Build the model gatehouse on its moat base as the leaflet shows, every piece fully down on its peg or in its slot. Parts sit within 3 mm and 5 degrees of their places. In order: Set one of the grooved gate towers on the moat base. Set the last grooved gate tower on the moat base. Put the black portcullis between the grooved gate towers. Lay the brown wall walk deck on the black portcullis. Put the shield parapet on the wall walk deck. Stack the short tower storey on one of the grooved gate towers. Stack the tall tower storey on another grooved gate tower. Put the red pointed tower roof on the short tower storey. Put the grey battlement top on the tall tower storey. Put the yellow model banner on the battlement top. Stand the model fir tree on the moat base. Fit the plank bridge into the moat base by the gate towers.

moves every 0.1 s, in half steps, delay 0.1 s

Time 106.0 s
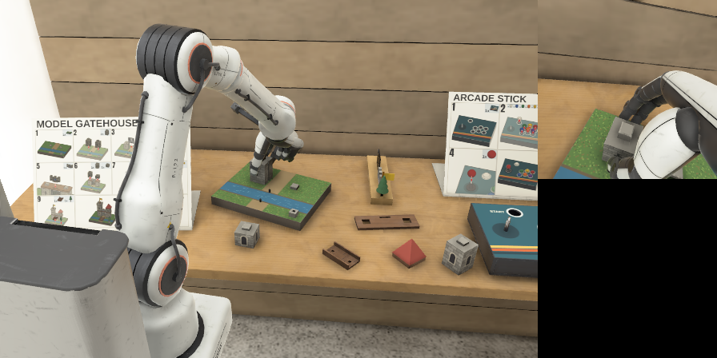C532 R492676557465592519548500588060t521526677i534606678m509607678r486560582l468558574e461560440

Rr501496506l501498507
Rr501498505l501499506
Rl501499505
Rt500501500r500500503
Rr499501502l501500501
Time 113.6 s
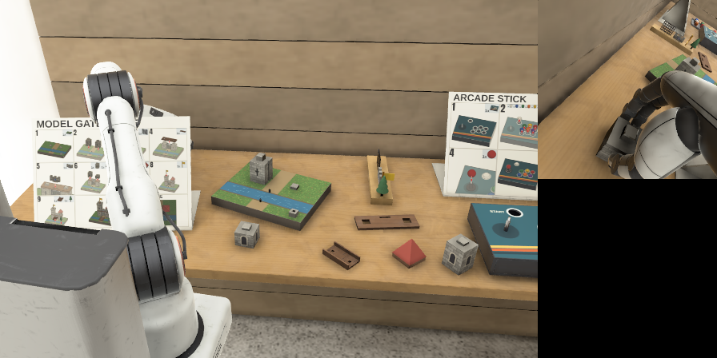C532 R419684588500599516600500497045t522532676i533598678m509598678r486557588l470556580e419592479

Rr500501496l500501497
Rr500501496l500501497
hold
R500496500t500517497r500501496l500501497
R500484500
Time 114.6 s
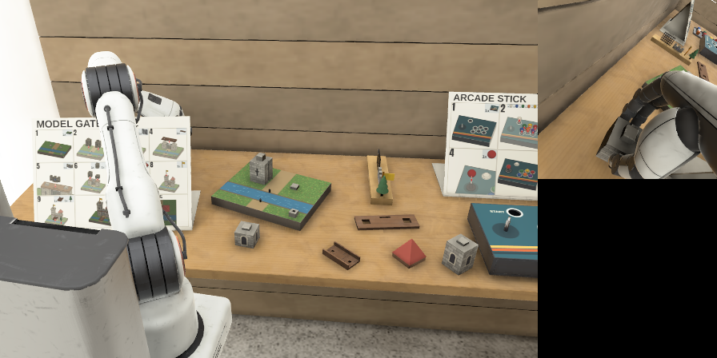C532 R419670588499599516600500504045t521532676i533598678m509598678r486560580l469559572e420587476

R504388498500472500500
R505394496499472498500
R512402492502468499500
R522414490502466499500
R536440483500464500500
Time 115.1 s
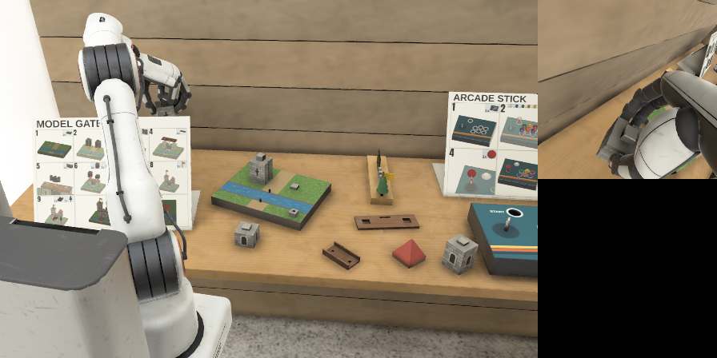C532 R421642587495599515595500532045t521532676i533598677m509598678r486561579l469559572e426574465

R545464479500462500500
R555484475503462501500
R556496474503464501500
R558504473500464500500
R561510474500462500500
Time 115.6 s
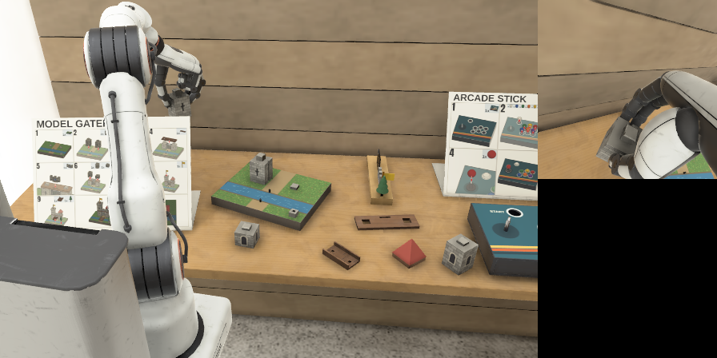C532 R433635582490599512577500564045t521532676i533598677m509598678r486561579l469559572e436562449

R564512473502462499500
R564512471503464501500
R562512472501464502500
R562512472500464500500
R562512472500464500500
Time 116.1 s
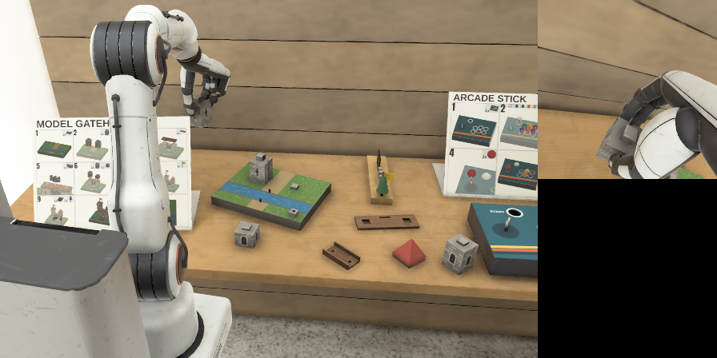C532 R449638575486599508550500587045t521532676i533598677m509598678r486561579l469559572e444557437

R561510474501464502500
R559512475501466502500
R557512476500466500500
R558512473500464500500
R561512474498464501500
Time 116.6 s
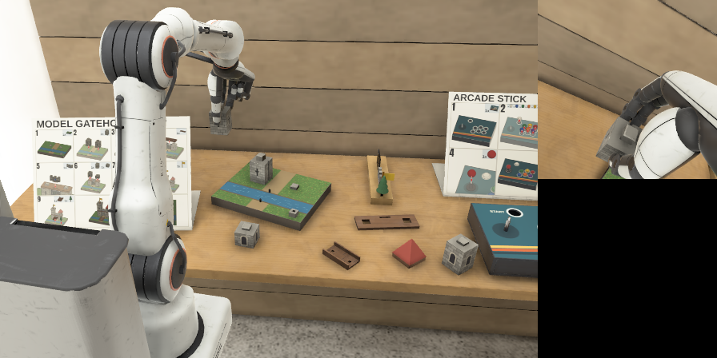C532 R467641567484599503514500599045t521532676i533598677m509598678r486561579l469559572e450556434

R561512474499462503500
R559512475499462503500
R558512473500462500500
R560512473498462501500
R560514473498464501500
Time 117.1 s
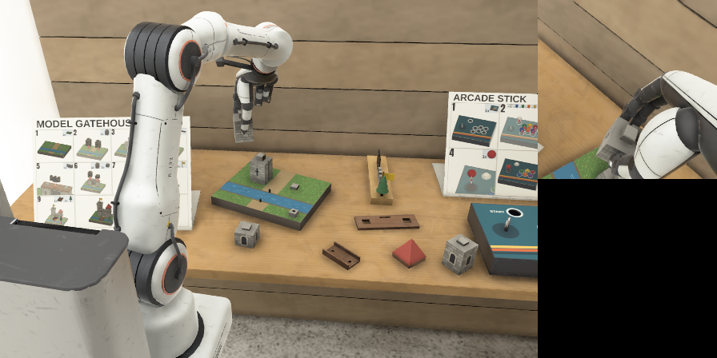C532 R481644561484599498482499598045t521532676i533598677m509598678r486561579l469559572e457558439

R561514474498462501500
R560514473498462501500
R560514473496462502500
R560514473496462502500
R558514473496462502500
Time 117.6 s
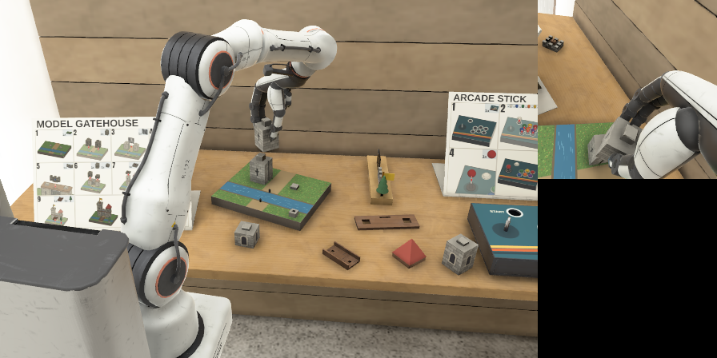C532 R498646554486599493448499586045t521532676i533598677m509598678r486561579l469559572e469565447

R556516474496462502500
R555522475496462502500
R549534478496464500500
R544546480496464500500
R528564485496466500500
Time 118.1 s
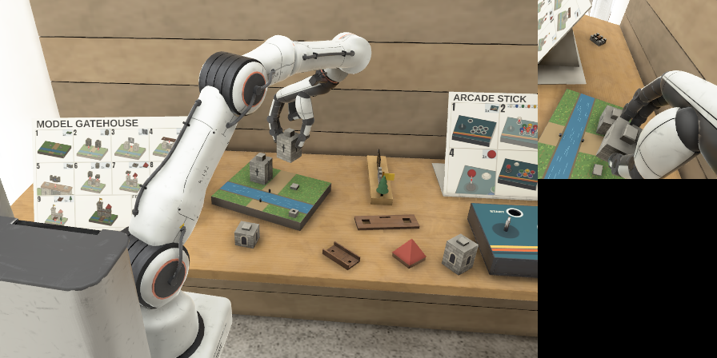C532 R512652547489599488422499563045t521532676i533598677m509598678r486561579l469559572e483577457

R514584492496470500500
R501580497496480502500
R499566498498490501500
R499536498499496498500
hold
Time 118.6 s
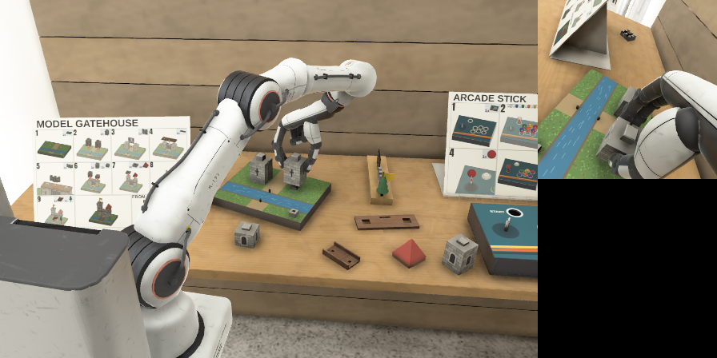C532 R516671545491598485411499546045t521532676i533598677m509598678r486561579l469559572e489588465

hold
R499500498
hold
R499506498t502518496i500493499m499491498
R499510498502502499500
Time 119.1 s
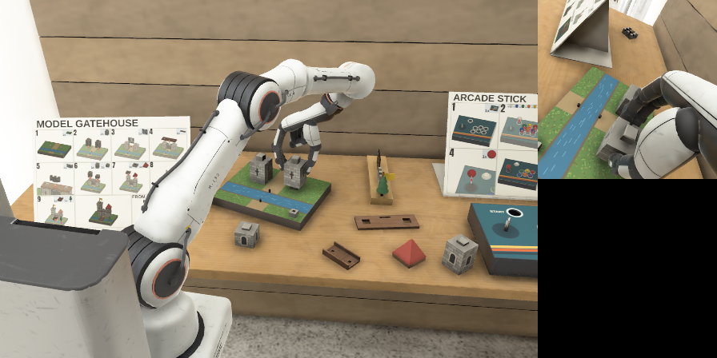C532 R516671545492599485411500546045t521532676i533598677m509598678r486561579l469559572e489589466

R498512496
R498508496
R499508498
R500510500
R500510500
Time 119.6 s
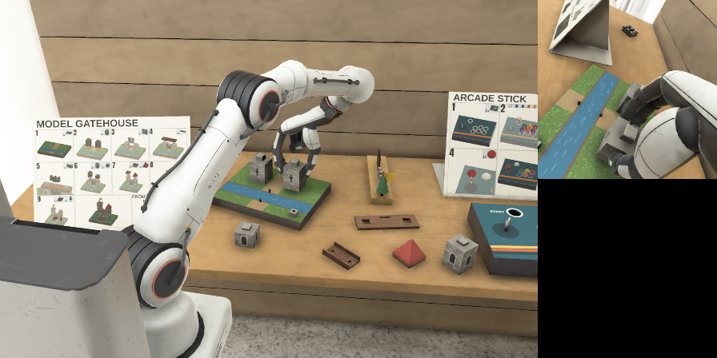C532 R515674545492599486411499547045t522532676i534598678m509598678r486561579l469559572e489588465

R499510498
R499508498
R499508498
hold
R499504498499500498500
hold
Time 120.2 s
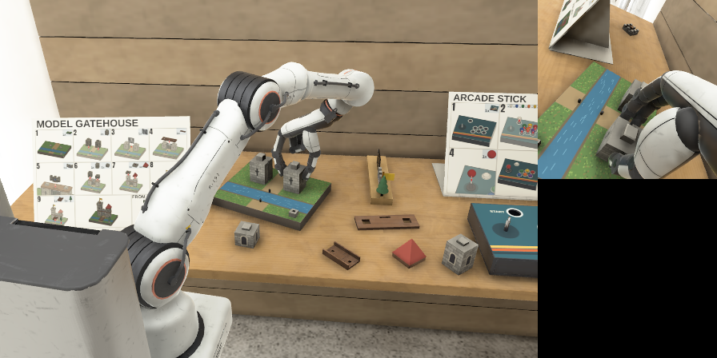C532 R515676545492599486411499547045t522532676i534598678m509598678r486561579l469559572e489589466

hold
Rt501516497m499492498
Rt500507499i500497499m500496499
Rt500499500i500501500m501500500
Rt500499500m500501500
Rt500499500i500502500m500502500
R501504497t500498500i500502500m500502500
Rt500496500i500504500m500504500
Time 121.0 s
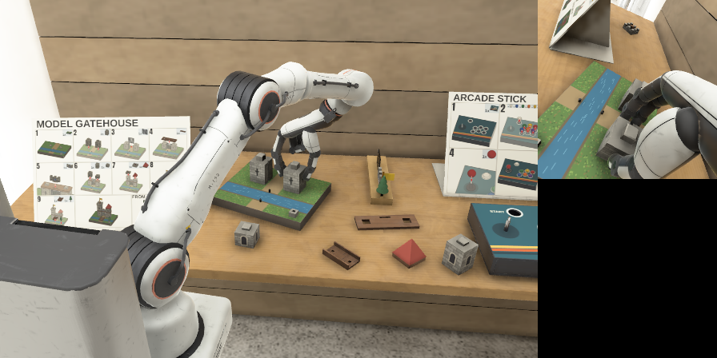C532 R515676545493599485411500547050t521530677i534601678m509600678r486561579l469559572e489589466

Rt500495500i500506500m500507500r500497504l501498505
Rt500497500r500498504l500498504
Rt500499500r500497509l501498508
Rm500500499r500499506l501499504
hold
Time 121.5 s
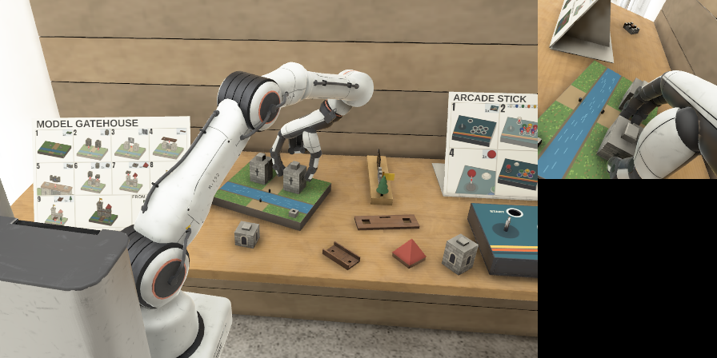C532 R515677545493599485411500547061t521525676i534607678m509608678r486558587l469557579e489589466

Ri499500500r500500503l500500502
hold
Rr500500503l500500502
Rr500500503l501500502
Rl501500502
Rr500499501
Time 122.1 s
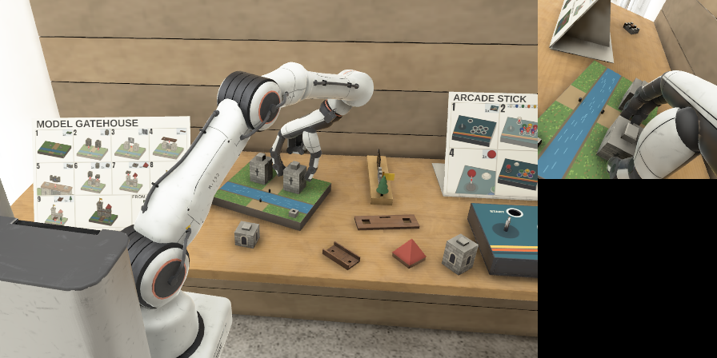C532 R515677545493599485411500547060t521525676i533607678m509607678r486558592l469556582e489589466

R497502499l500499501
R496502500l500499501
hold
hold
hold
R502484499
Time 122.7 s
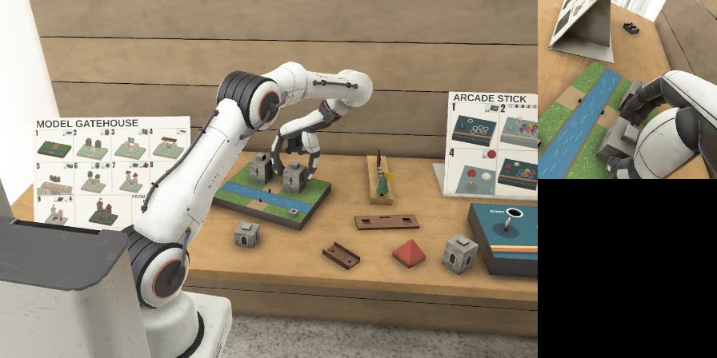C532 R515677545493599485411500547060t521525676i533607678m509607678r486557594l469555584e489589466

R502466499
R505448502500504500500
R509444505500510500500t500503500i500498500m500498500
R519458507501522502500t500508500i500492500m500492500
R528484509501534502500t500512500i500488500m500489500
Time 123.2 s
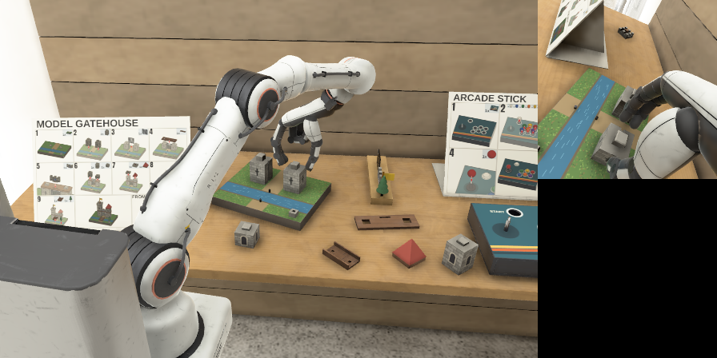C532 R517665546492599486414500551057t521527677i533605678m509605678r486557594l469555584e489586463

R535498508500538500500t500511500i500488500m500489500
R535498508502538499500t500510500i500490500m500490500
R533498509504538498500t500503500i500495500m500495500
R533500509504538498500t500503500i500497500m500497500
R532500507504538498500
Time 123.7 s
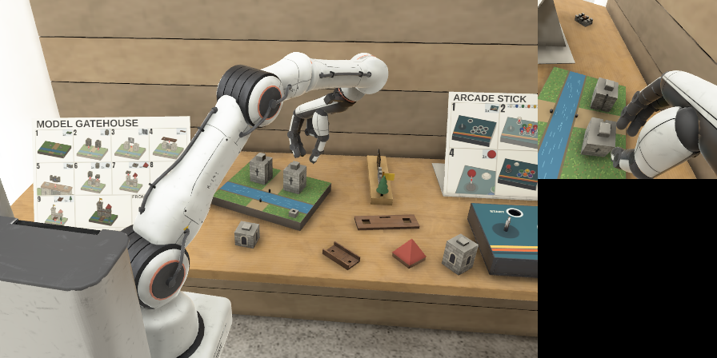C532 R525664550487599489437500578028t522541677i533590678m509590678r486557594l469555584e490583458

R532500507504538498500t501512497i499494498m499494498r500501497l501501498
R532498507504538498500t500501500i500499500m500499500r499500500l501500500
R533498509504540498500t500508498i500496499m500496499r500500498l500500499
R533500509504540498500t499496501i501503501m500503501r500500502l500500501
R532500507504538498500l500500501
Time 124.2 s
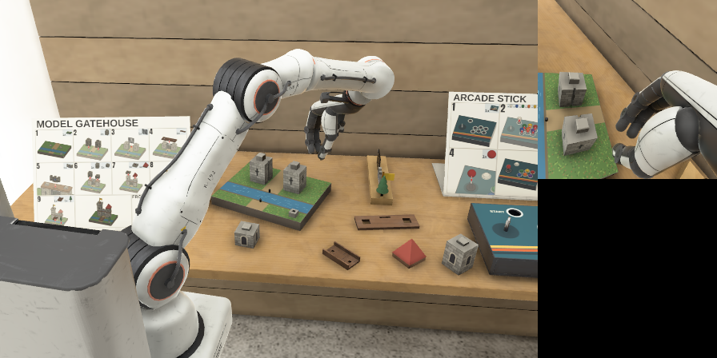C532 R533663552484599495465499594018t522547676i533586677m509587677r486557592l470556584e489579454

R532500507503538497500m500503501
R533498509501538497500t500498501
R531498510501538497500
R530498508503538497500
R530498508503540497500
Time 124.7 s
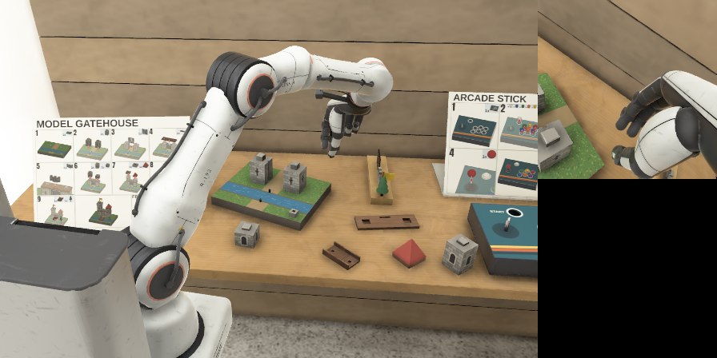C532 R542662555484599501500499600024t521544677i534589678m509589678r486557594l470556585e486575451

R533500509503538497500
R531500510501538497500
R530500508501538497500
R529498511501540497500
R529498511500538496500
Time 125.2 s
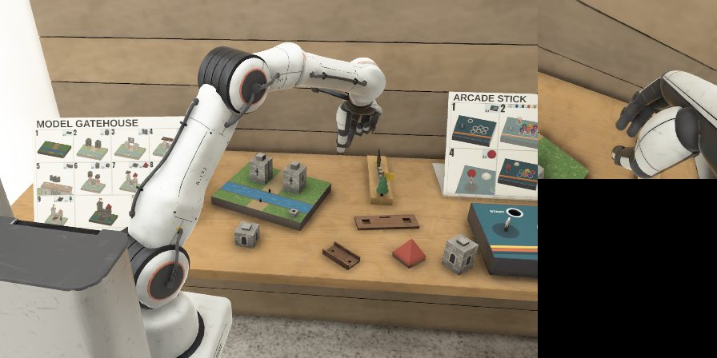C532 R552662558486599508539498592024t521544677i534589678m509589678r486557594l470556585e483572449

R529498511500538496500
R531498510502540495500
R531498510502538495500
R529498511501538497500
R531500510499538498500
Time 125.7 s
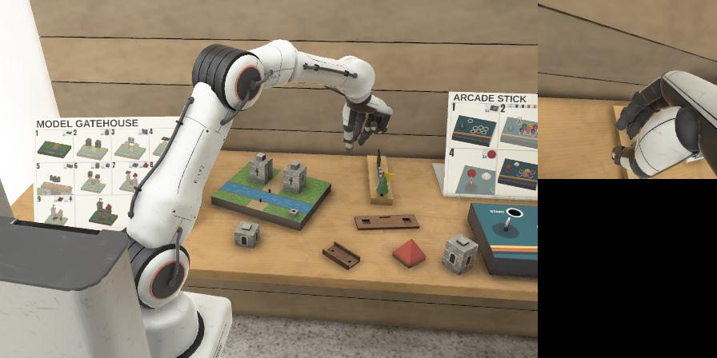C532 R560661561491599513566496575024t521544677i534589678m509589678r486557594l470556585e481571451

R529498511500538496500
R529500511500538496500
R529500511498538496500
R529502511498538496500
R529504511498538496500
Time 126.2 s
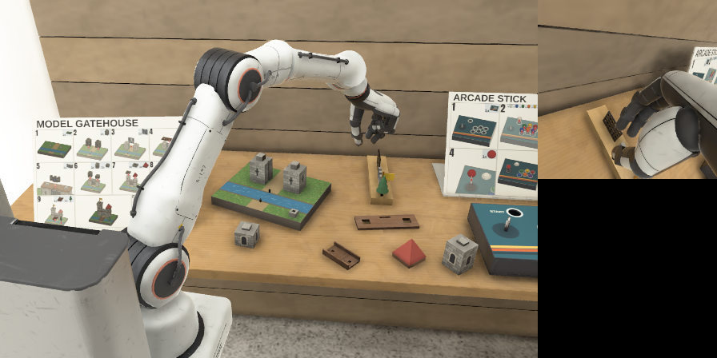C532 R569660564496599515588496546024t521544677i534589678m509589678r486557594l470556585e481575456

R529508511498538496500
R527510512498538496500
R525514511498538496500
R525520511499538498500
R519538509499538498500
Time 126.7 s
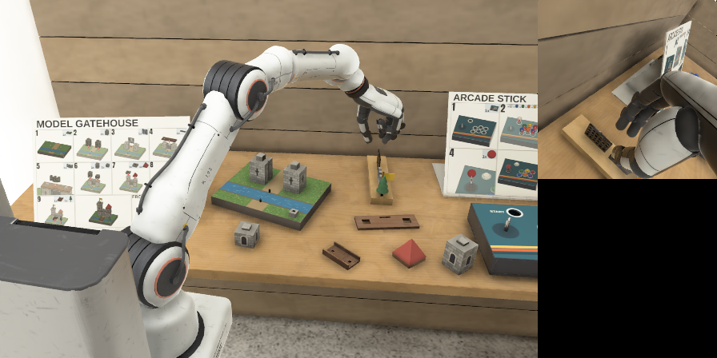C532 R577662568504599514599495509024t521544677i534589678m509589678r486557594l470556585e484587468

R516550506498536496500
R506538504498524496500
R501514502
hold
hold
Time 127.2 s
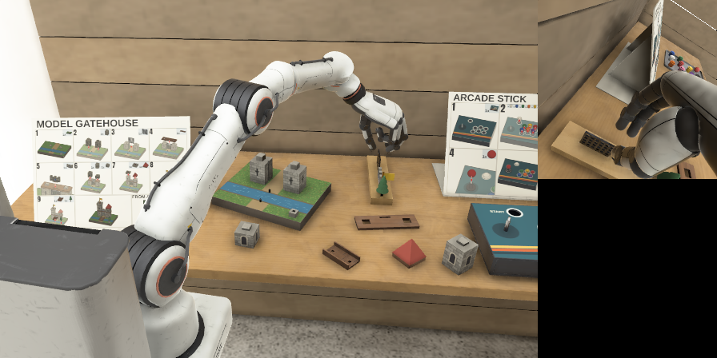C532 R581669569508599513599494488024t521544677i534589678m509589678r486557594l470556585e486596474

hold
hold
R502524510
R505544524500502500500
R505552526
R506540522500502500500
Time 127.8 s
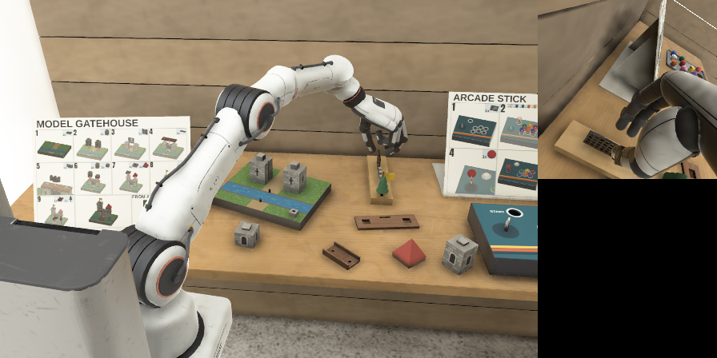C532 R581674571508599512599494487024t521544677i534589678m509589678r486557594l470556585e487600476

R503530516
R501522511
R501510506
hold
hold
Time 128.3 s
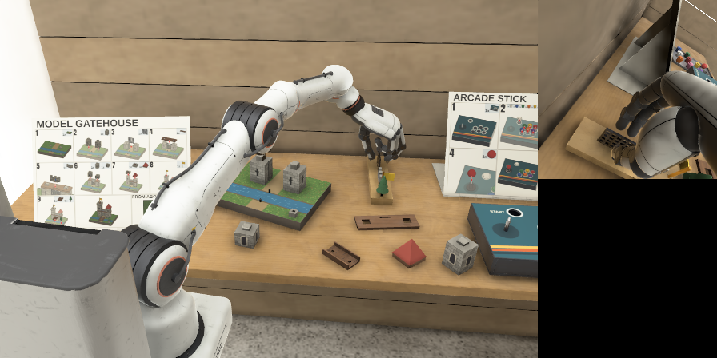C532 R582681576508599512599494486024t521544677i534589678m509589678r486557594l470556585e489610480

R499500498t500504500i500497500m500497500
Rt500506500i500495500m500495500
Ri500495500m500495500
Rt500505500i500495500m500495500
Rt500505500i500495500m500495500
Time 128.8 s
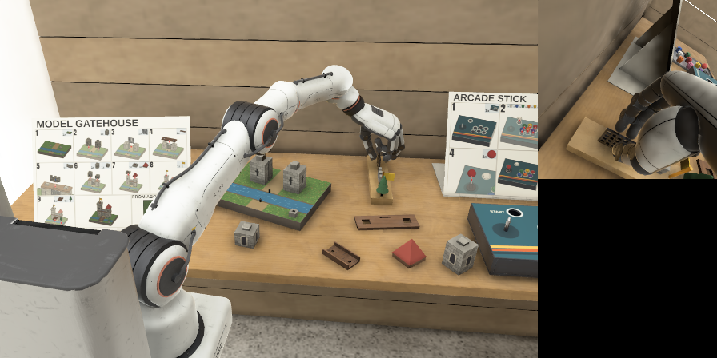C532 R582681576508599512599494486014t521549677i534584678m509585678r486557594l470556585e489610480

Rt500505500i500495500m500495500
Rt500505500i500494500m500495500
Rt500505500i500494500m500495500
Rt500500499i500499500m500495500
Rt500506497i499497498m500498498r500500499l501500499
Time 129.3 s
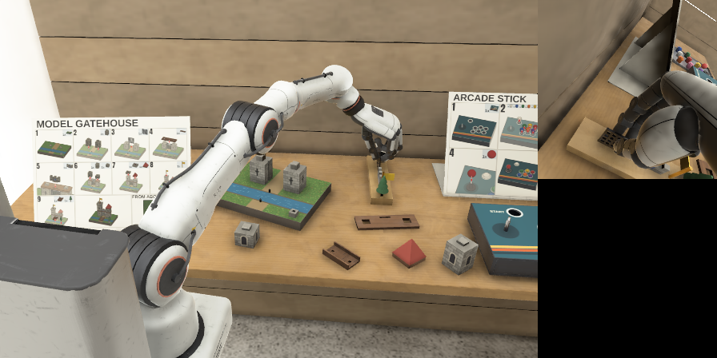C532 R582681576508599512599494486001t521555677i534577679m509578678r486557594l470556585e489610480

Rt501513495i498495497m500497497r500500496l501500496
Rt502518495i498494498m499495497
Rt502516495m499494497r500500496l501501496
Rt502514495i498493497r500500496l501501496
R499500498499500498500i498492497r500500496
